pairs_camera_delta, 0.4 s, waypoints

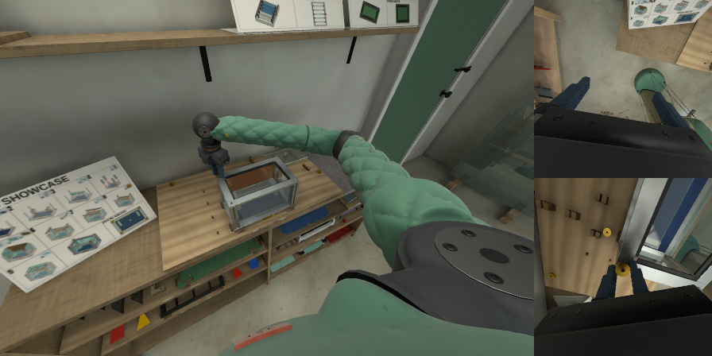R -198 -19 725, 0 72 69, 85 36 -37, 24. L -730 48 94, 0 72 69, 89 -31 33, 110. Base. Head -27 43. Camera 1537, 1 -72 -69

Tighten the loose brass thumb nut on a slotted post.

R: position x=+0 y=-1 z=+0 rotation rx=-0.2 ry=+18.5 rz=+17.5 grip=+15 | L: position x=+0 y=+0 z=+0 rotation rx=+0.0 ry=-0.1 rz=+0.1 | base forward=+0 left=+0 turn_left=+0.0 | head pan=+0.1 tilt=+0.0
